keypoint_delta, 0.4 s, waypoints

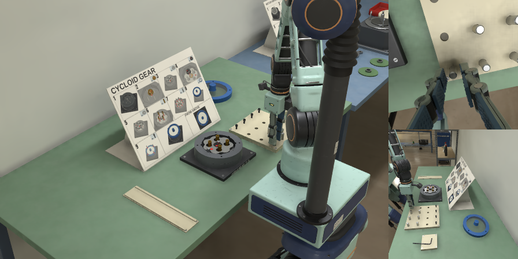R 282 1029 1525, 0 100 0, 62 0 79, 25. Base. Camera 1064, 0 55 84, 100 0 0

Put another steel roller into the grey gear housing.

R499500500517499520486499481 B500500500
